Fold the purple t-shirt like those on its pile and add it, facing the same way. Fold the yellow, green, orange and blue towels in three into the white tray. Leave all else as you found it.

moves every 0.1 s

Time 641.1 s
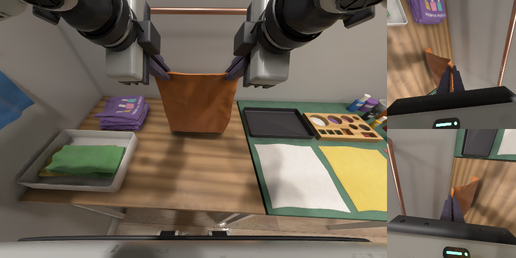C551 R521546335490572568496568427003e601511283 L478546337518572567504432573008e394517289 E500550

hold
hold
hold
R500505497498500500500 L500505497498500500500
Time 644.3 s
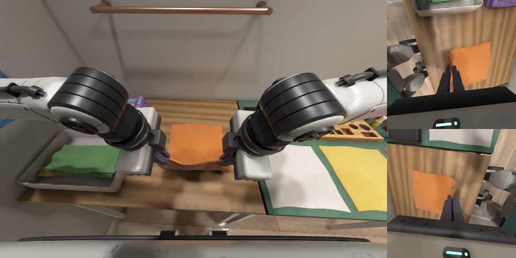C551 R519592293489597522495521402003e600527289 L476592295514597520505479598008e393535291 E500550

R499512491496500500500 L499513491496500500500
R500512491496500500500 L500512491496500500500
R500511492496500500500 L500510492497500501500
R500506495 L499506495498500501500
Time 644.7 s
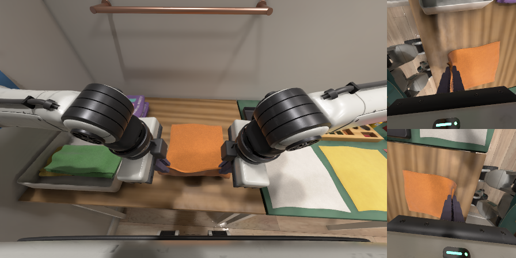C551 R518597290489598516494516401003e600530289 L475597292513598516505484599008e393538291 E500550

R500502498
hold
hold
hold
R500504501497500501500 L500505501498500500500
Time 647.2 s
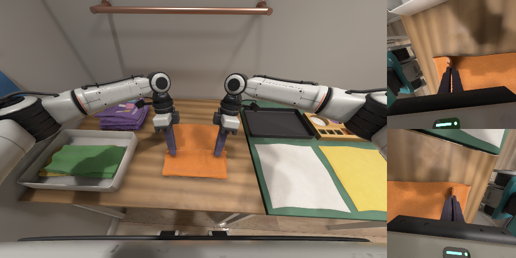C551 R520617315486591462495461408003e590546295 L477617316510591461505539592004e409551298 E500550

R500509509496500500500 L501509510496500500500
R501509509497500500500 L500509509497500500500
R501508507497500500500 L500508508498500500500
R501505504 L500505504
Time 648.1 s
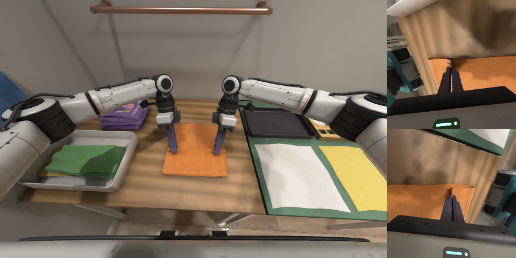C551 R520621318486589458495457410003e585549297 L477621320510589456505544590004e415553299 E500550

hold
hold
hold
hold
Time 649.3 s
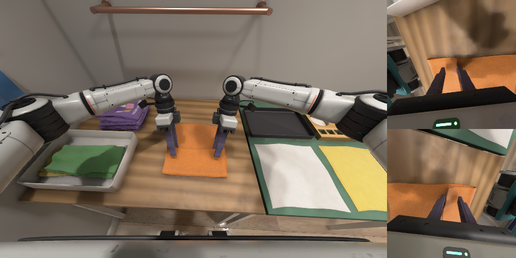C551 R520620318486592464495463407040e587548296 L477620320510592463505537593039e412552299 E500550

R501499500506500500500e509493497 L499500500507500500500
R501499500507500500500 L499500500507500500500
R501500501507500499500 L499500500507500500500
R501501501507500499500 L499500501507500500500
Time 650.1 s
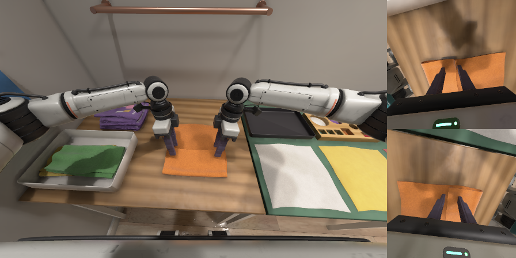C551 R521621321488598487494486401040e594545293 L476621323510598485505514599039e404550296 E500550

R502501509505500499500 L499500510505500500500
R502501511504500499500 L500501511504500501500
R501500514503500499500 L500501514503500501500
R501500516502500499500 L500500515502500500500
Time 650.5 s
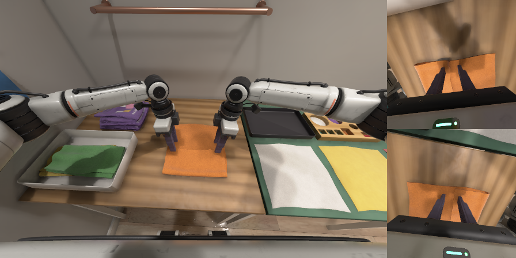C551 R522621326490599492494491401040e593544294 L476621328509599491505509599039e405549297 E500550

R501500516502500499500 L500500516503500500500
R501500516503500499500 L501500516503500501500
R501499515503500499500 L501499515503500501500
R502497514503500500500 L500498514503500501500
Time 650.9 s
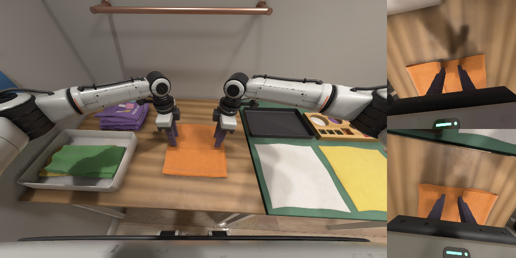C551 R522621333491600495494495400040e591544295 L476621335508600495505505600039e408548298 E500550

R502495514503500499500 L500495514503500500500
R502493513503500499500e497492502 L500493513503500500500
R501493512502500499500 L499493513502500501500
R501495512502500499500 L499494513502500501500
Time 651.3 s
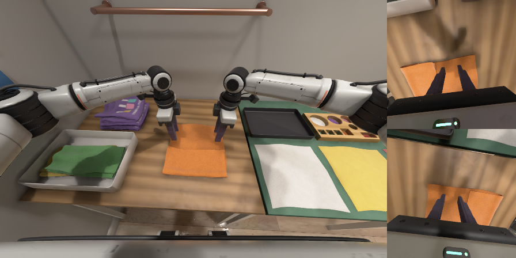C551 R523619339493600499494499400040e589542296 L476619341507600498505501600039e410547299 E500550

R501497513 L500497513
R501499513 L500499512501500501500
R501500512501500499500 L500501512
R501501511 L500501512
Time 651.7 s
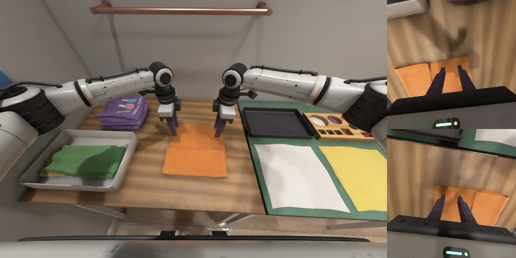C551 R524618344494600500494500400040e586542297 L476618347506600499505500600039e413546300 E500550

R501502512 L501502511
R501503511 L501502511
R501503511 L501503511
R501503510500500499500 L500504511501500501500
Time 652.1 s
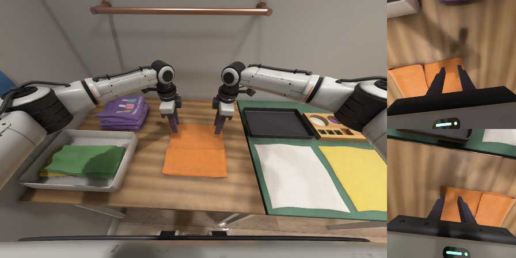C551 R524619349494600500494500400040e583543298 L476619352506600499505500600039e417547301 E500550

R500504510 L500504510
R500505509 L500504508
L500503505
R500501501
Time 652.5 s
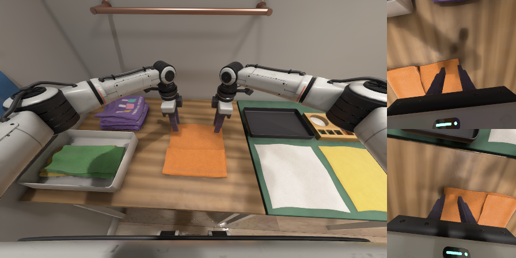C551 R524621352495600500494500400040e580543299 L476621355505600500505500600039e420548302 E500550

hold
hold
R500502500 L500502500
R500503500 L500503500
R500504501 L500505501
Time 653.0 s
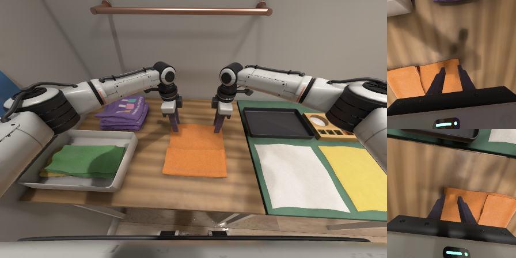C551 R524622352495600500494500400040e580544299 L476621355505600500505500600039e420548302 E500550

R500505501 L500505501
R500505500 L500505500
R500505500 L500505500
R500504501 L500504501
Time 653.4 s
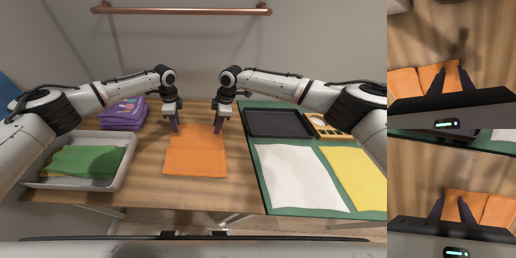C551 R524623352495600500494500400040e580545299 L476623355505600500505500600039e420549301 E500550

R500504501 L500504501
hold
hold
hold
R500501500 L500501500
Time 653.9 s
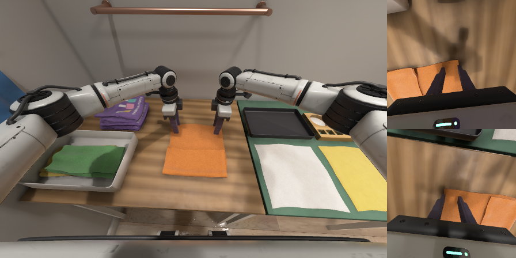C551 R524625353495600500494500400040e580546299 L476625355505600500505500600039e421550301 E500550

R500503500 L500502500
R500505499
R500505499 L500503500
R499506500
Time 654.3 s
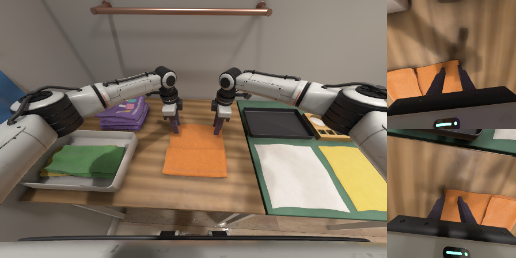C550 R524626353495600501494500400040e580546299 L476625355505600500505500600039e421550302 E500550

hold
L500503500
R500505499 L500504500
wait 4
R499505499500500500495 L500504499500500500495
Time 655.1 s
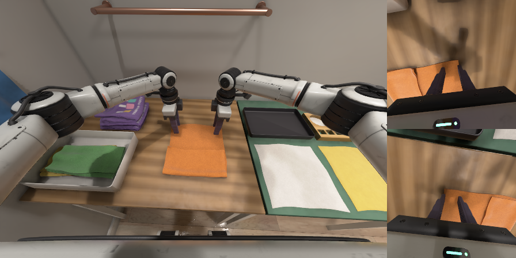C550 R524626353495600501494500400040e579546299 L476625355505600500505500600039e421550302 E500550

R499505498 L500504498
R499505497500500500490 L500504498499500500490
R500505497499500500490 L500504497499500500490
R500506497499500500490 L500504498500500500497
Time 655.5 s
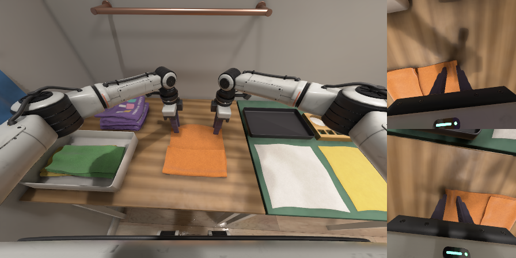C550 R524626352495600501494500400030e579546299 L477625355505600500505500600029e420550302 E500550

R501506498500500500497 L500504497
R501505498500500500494 L500505497499500500496
R501505497
R501505498500500500496 L500505498500500500495
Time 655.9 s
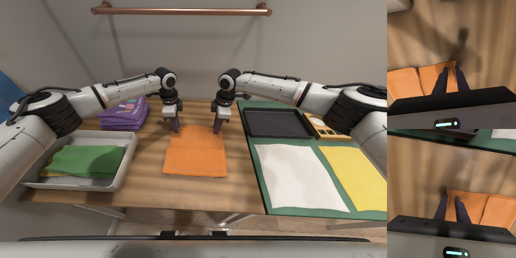C550 R524626352495600501494501400023e580546299 L477625354505600500505500600023e420550301 E500550

R501505497 L500505497
R501505497499500500496 L499505497499500500497
L499505496
R500505498500500500496 L499505496499500500495
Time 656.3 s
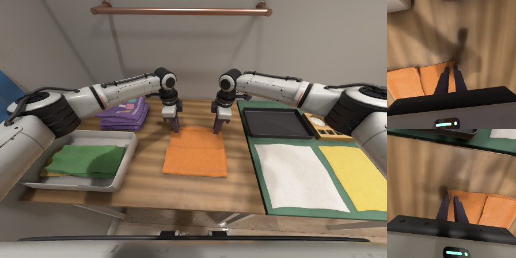C550 R524626351495600501495500400015e581546299 L476625353505600500505499600015e419550301 E500550

R500505497
R501505497499500500497 L500505497499500500497
R501505496
R500506496499500500497 L499505496499500500497
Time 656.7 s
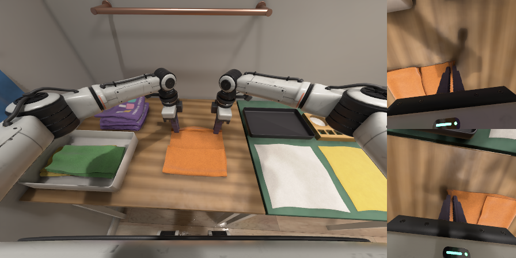C550 R524626350494600501495501400009e582546299 L477625352506600500505499600008e419550301 E500550

hold
R501505496 L499505496
R501506496 L500505496
hold
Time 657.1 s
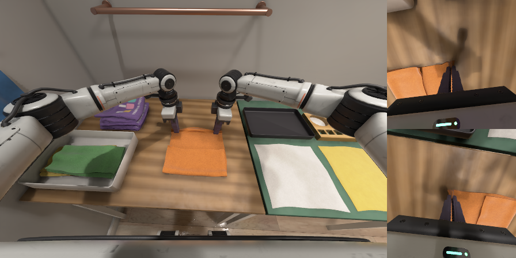C550 R524626349494600501495501400005e582546298 L476625352506600500505499600004e418550301 E500550

R501505497499500500490 L499505497499500500490
hold
R501506498
hold
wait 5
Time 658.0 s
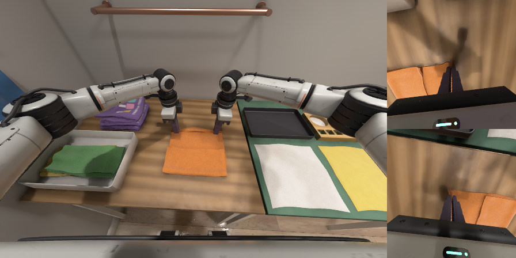C550 R524626349494600501495501400004e582546298 L476625351506600500505499600004e417550301 E500550

R500501496501500499500 L500500496501501501500
R500496494502500499500 L499496494502501500500
R500491493502500500500 L499491493503500500500
R500488493503500500500 L500488494503500500500
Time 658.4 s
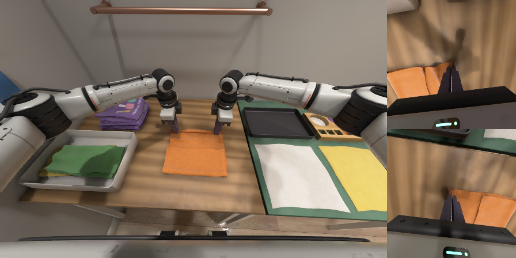C551 R524623347495600504495503400004e585545297 L476623349506600503506496600004e414549300 E500550

R500488493503500500500 L500488493503500499500
R499489492503500500500 L500489492503500499500
R499489490504500500500 L500489491504500499500
R500490489504500500500 L500489489504500500500
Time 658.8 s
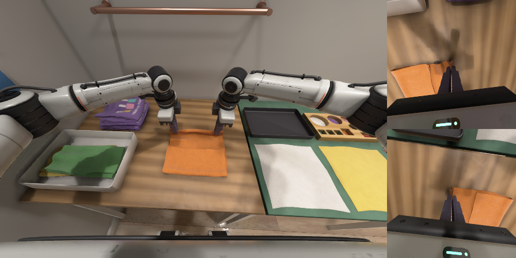C551 R524618343495599509495509401004e589542295 L476618345507599509506491599004e409547298 E500550

R500490488503500501500 L500489487503500500500
R499490487503500501500 L499490487503501499500
R499491485504500500500 L499492486504500499500
R499492484504500500500 L500493484504500499500
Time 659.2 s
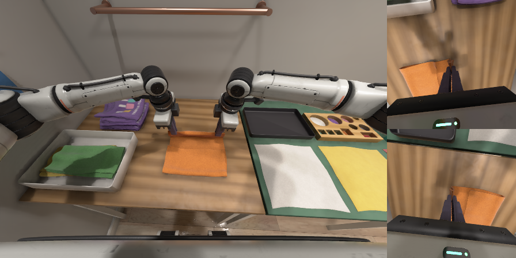C551 R523614337494599515494515401004e594540293 L476614339508599514506485599004e403546296 E500550

R499493484504500500500 L499493484504500499500
R499493484504500500500 L499493484503500499500
R499494482503500500500 L499494483503501500500
R499496482504500501500e506494496 L499496482504500500500
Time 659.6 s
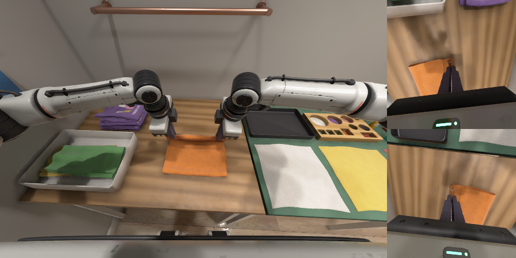C551 R523611329494598521494521402004e598539291 L475610332509598520506479598004e398545294 E500550

R499498482504500501500e507496496 L499498482504500499500e491496495
R499499482504499500500 L499499482504500499500e491496495
R499500482504499500500 L500500482504500499500e492501495
R499501482504500500500 L499502481504501499500
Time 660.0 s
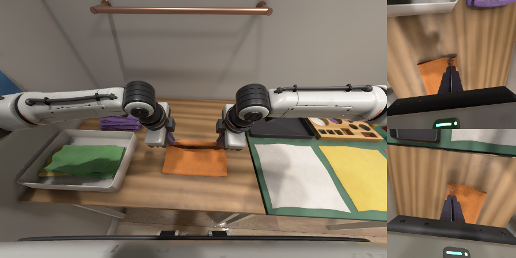C551 R522610321493596528495527404004e601538289 L475609324510596527505473596004e394544291 E500550

R499502482504500500500 L499502482504501500500
R499502483504500501500 L499502483504500500500
R499504483504500501500 L499503484504500499500
R499505483504500500500 L499505484504500499500
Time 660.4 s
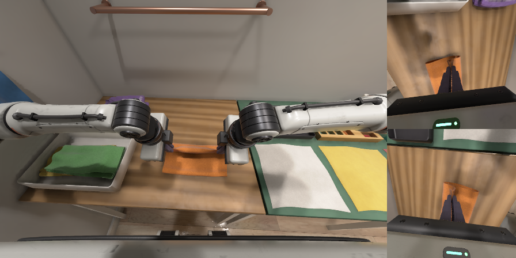C551 R522611313492594533494533406004e602539288 L474610316512594533506467594004e391546290 E500550

R499507485504500500500 L499508485504501499500
R499508486504499500500 L499509487504501500500
R499509488504499500500 L500509488504500500500
R499509490504500500500 L500509489504500499500
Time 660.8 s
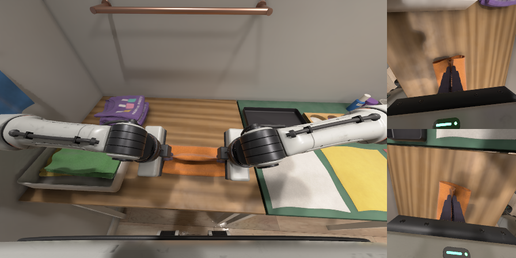C551 R521614307492592539495539408004e601543289 L474614310512592538506461592004e391549288 E500550

R500510491505500500500 L500510491504500499500
R500511492505500500500 L499511492504500499500
R500511493504500501500 L500511493504501499500
R500510494503500501500 L500510495504501499500
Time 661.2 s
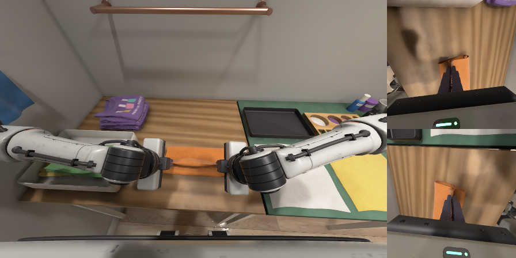C551 R521619303491589545495545411004e600548289 L474619306514589544506455589004e390554287 E500550

R500506497502500500500 L500506497
hold
R500501500
hold
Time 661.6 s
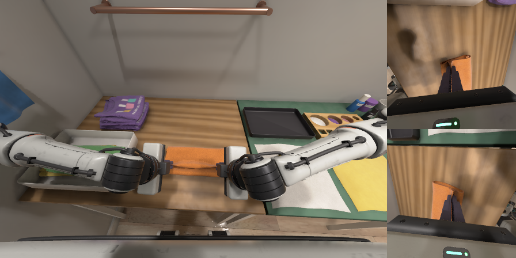C551 R521620303491588547495546411004e599549289 L474620305515588545506454588004e390555286 E500550

R500500500500499500526 L500500500500500500526
R500499500 L500499500
R500498501500500500540 L500498501500500500540
R500499502498501500540 L500499502498500501540
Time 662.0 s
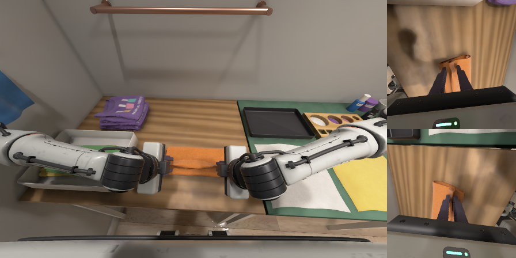C551 R521620303491588546495546411023e599549289 L474620305515588545506454589042e390555286 E500550

R500501502495501500540 L499501502495499501520
R500501502493500500500 L500501502493499501500
R500499502493500500500e503489500 L500500502493500501500
R501499502493500500500 L500500501493500501500
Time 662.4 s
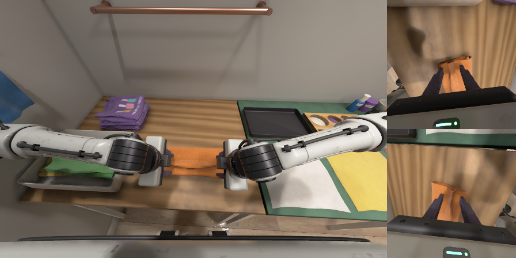C551 R521620304491592538495538407052e600546289 L474620306513592537506462592052e390553287 E500550

R500500501492500500500 L500499501492500501500
R500500500491500500500 L500499500491500501500
R500500499491500500500 L500500500491500501500
R499500497491500500500 L500501497491500500500e501494502
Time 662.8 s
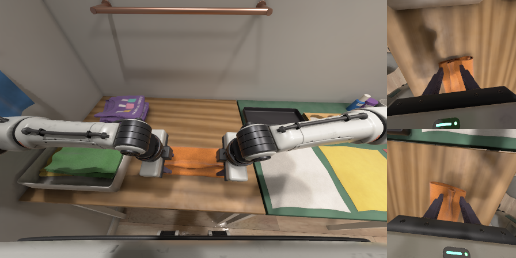C551 R521620303491597524495523403052e601544288 L474620306511597522506477597052e391551288 E500550

R500501495491500500497 L500502495491500500497
R500502492492500500500 L499502492492500501500
R500502490492501501492 L500501489492500501492
R499501486493500501500 L500501486493499500500
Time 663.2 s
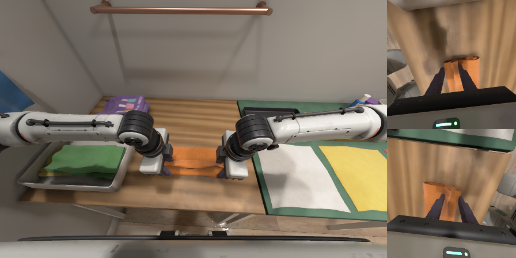C551 R521621299491599511494511401044e602544288 L474621302510599510506489599044e392550289 E500550

R499501483494500500495 L499501483494500500496
R499501481495500500500 L498501482495500500500
R499500482495500500497 L498500482495500501496
R499500482496500500500 L499500482496500501500
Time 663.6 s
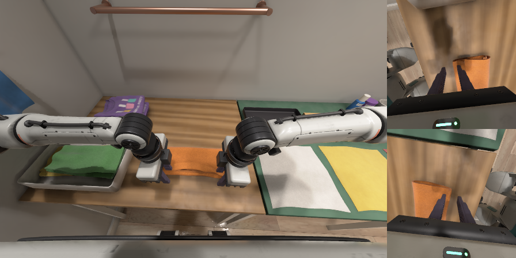C551 R520621291490599504494503400036e602545288 L473621294510599502506497600036e391551289 E500550

R499500483497500500500 L500500483497500500500
R500499488497500500500 L499500488497500500500
R500498493 L499498493
R500495496499500500500 L500494497
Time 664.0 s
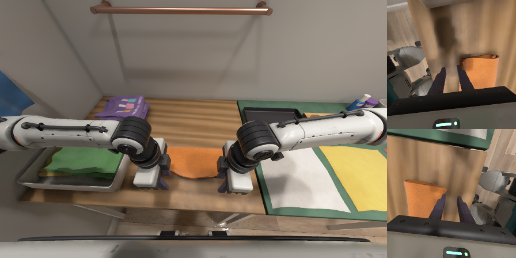C551 R520620286490600500494500400036e602545288 L473620289510600499506500600036e391551288 E500550

R499491498499500500497 L500490498
R499488499 L500488499
R500486499500500500500 L500486499
R500484500 L500485499
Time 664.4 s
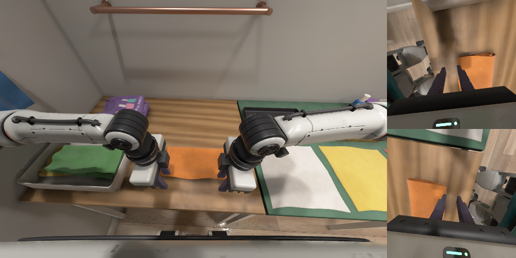C551 R520614286490600500494499400033e602542288 L473614289510600499506500600036e391549289 E500550

R500485500 L500485500
R500491500 L500491500
hold
hold
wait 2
